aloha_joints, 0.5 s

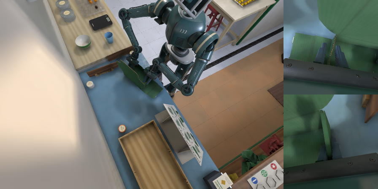R joints 69 49 -113 118 13 -59 94, 445 -177 29, 63 8 -77, 13 -99 0, 9. L joints 51 26 -78 119 23 -100 87, 426 62 106, 54 5 -84, 12 -99 1, 24. Torso joints 489. Base. Camera 777 457 1129, -23 -30 -93, -79 62 0
[0.892, 0.449, -1.357, 2.073, 0.399, -1.740, 1.517, 0.22, 1.210, 0.860, -1.974, 2.061, 0.219, -1.033, 1.640, 0.08, 0.489, 0.000, 0.000, 0.000]

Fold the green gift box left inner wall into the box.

[1.076, 0.705, -1.121, 2.242, 1.050, -1.800, 1.461, 0.18, 1.135, 1.008, -1.911, 2.010, 0.157, -0.649, 1.767, 0.00, 0.489, 0.000, 0.000, 0.000]
